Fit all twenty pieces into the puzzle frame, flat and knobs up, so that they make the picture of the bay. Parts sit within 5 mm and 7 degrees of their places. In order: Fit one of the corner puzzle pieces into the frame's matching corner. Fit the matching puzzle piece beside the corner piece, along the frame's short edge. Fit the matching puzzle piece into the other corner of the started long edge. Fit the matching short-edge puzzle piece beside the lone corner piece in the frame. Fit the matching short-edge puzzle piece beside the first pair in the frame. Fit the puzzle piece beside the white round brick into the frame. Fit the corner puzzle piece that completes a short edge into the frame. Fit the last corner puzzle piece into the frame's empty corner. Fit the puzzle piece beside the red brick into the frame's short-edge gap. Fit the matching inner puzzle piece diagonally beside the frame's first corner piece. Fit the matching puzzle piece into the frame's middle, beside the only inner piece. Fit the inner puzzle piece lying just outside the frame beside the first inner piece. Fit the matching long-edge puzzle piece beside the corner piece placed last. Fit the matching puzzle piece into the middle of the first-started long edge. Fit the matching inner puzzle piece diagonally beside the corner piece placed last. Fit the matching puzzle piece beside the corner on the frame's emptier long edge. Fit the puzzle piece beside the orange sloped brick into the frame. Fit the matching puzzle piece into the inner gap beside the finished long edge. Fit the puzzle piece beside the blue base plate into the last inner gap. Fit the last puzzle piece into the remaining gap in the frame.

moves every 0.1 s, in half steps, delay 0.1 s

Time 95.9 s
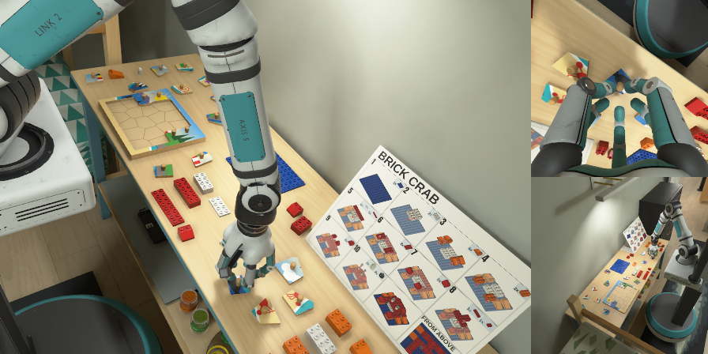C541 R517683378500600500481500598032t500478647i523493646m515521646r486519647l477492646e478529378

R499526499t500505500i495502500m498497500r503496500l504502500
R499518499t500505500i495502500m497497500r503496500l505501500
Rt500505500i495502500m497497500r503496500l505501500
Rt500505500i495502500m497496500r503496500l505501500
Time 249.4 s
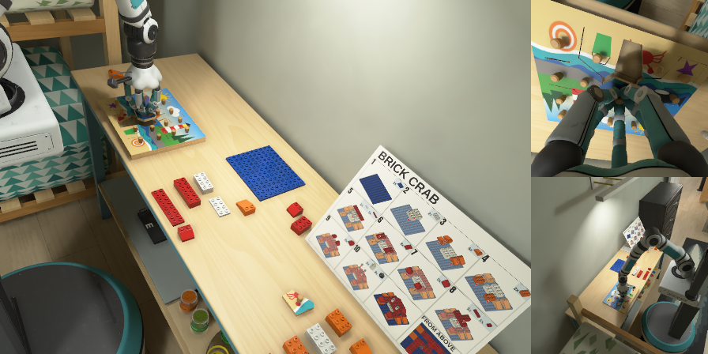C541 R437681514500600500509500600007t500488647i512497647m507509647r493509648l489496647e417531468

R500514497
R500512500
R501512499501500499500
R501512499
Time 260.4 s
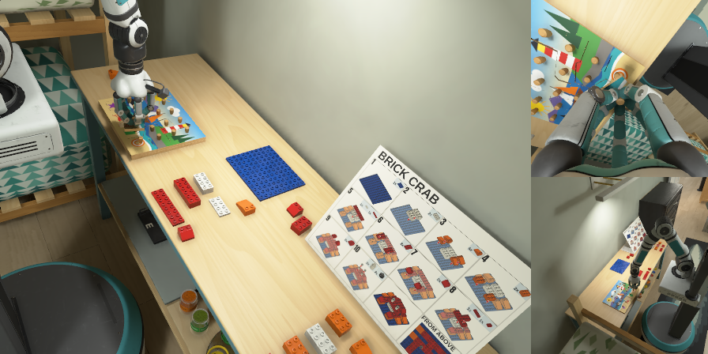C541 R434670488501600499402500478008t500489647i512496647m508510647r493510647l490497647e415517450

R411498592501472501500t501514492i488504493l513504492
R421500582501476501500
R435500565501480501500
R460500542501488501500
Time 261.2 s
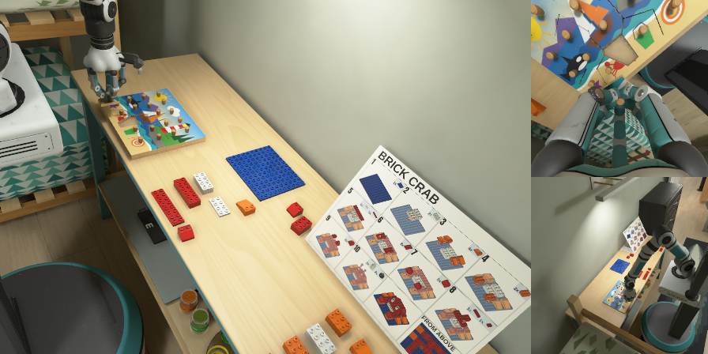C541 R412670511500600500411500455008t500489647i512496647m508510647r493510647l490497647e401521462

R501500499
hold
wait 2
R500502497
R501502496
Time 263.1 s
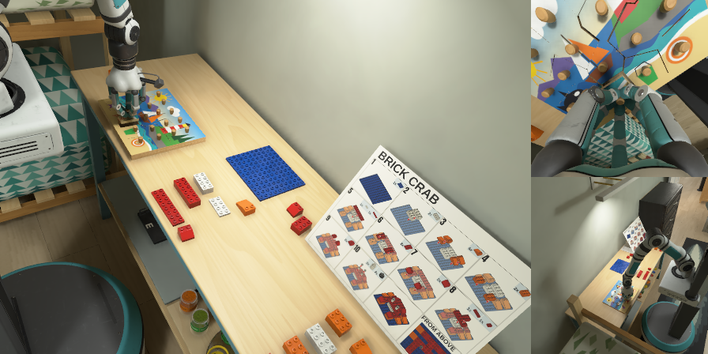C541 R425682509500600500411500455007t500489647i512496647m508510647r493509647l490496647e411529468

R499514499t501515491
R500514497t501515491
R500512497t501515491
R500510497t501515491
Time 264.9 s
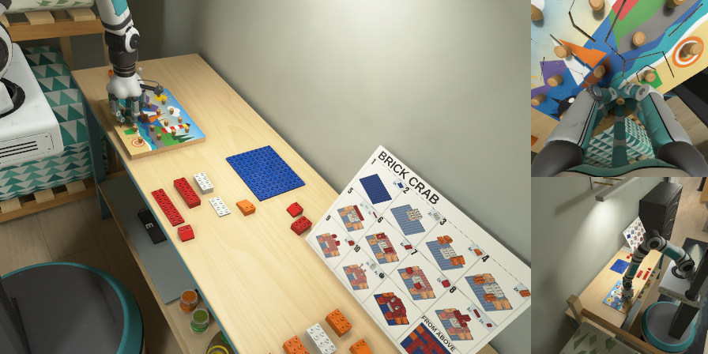C541 R425687509500600500411500455012t500487647i514495647m510512647r492511647l488496647e412532471

Rt500490500i508497500m505507500r494508499l491497500
R499498499t500490500i510497500m505508500r494509500l490497500
R499490499t500490501i511497501m505509501r494508501l489497501
R500472497t500490500i511497500m506509500r494508500l489497500
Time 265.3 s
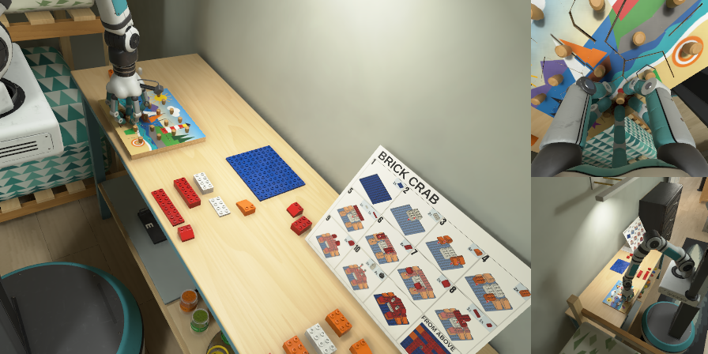C541 R425686509500600500411500455032t500476646i523492646m515519646r486520646l478493646e412532471

R504450496500502500500t500489500i511496500m507510500r493509500l489496500
R515424487500512500500t500489500i511496500m507510500r493509500l489496500
R528406474500522500500t500489500i511496500m507510500r493510500l489496500
R546396458500538500500t500489500i511496500m507509500r493509500l489496500
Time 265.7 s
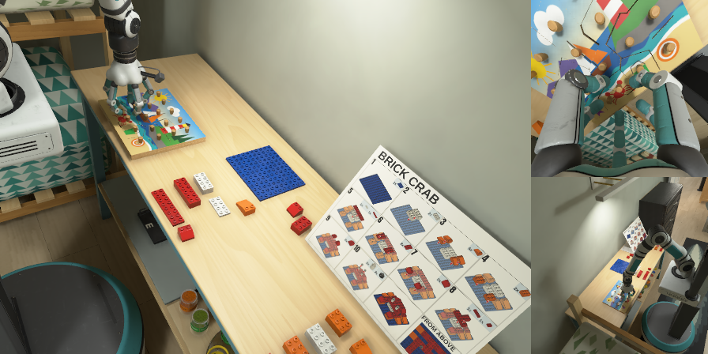C541 R427673508500600500408500461059t500462647i536488646m522531647r478530646l465489646e410524464

R561396448500550500500t500489500i511497500m507509500r493510500l489496500
R563406447499550501500t500489500i511497500m507509500r493509500l489496500
R554422452497544500500t500489500i511497500m507509500r493509500l489497500
R536450468499530499500r495507500l491498500
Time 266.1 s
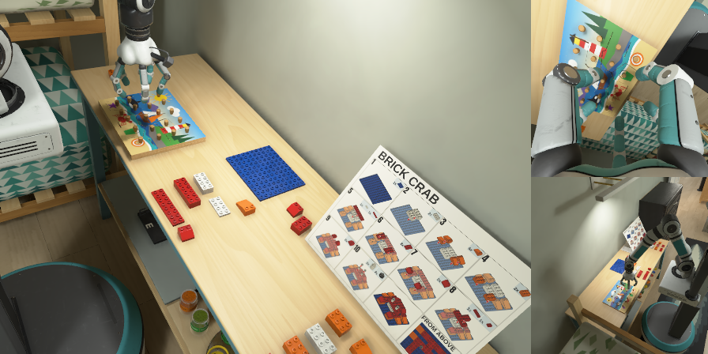C541 R440651497499600501400499494087t500448647i549484646m531542647r470541646l452484646e409512444

R520476483499516499500
R507494493m501502500
R503500497
R500502497500500500500
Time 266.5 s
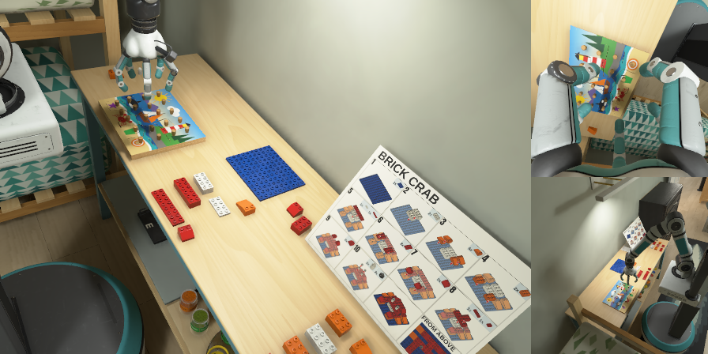C541 R444646494500600500400500505099t500442647i555482646m534546647r466546646l445482646e408509437

hold
hold
hold
hold
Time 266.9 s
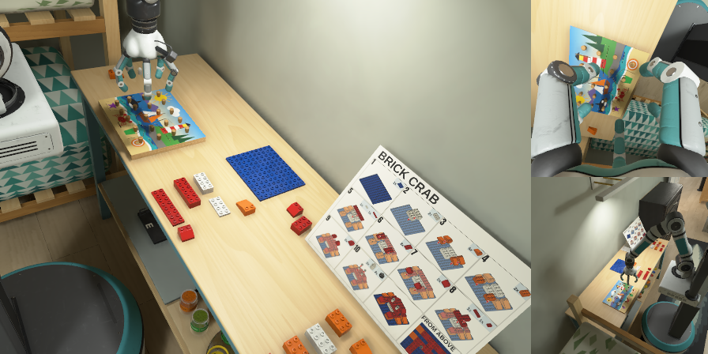C541 R444646494500600500400500505099t500442647i555482646m534547647r466547646l445482646e408509437

hold
hold
hold
hold
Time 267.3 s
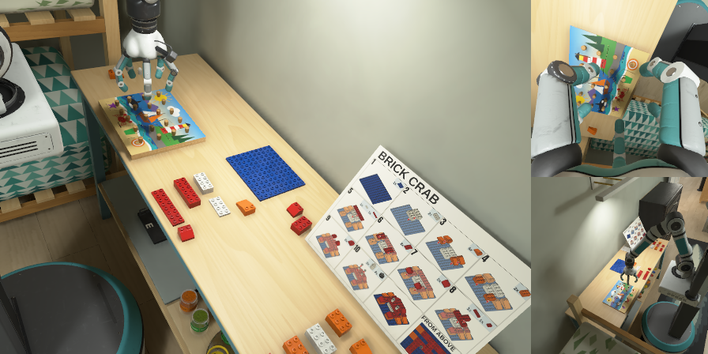C541 R444646494500600500400500505099t500442647i555482646m534547647r466547646l445482646e408509437

done
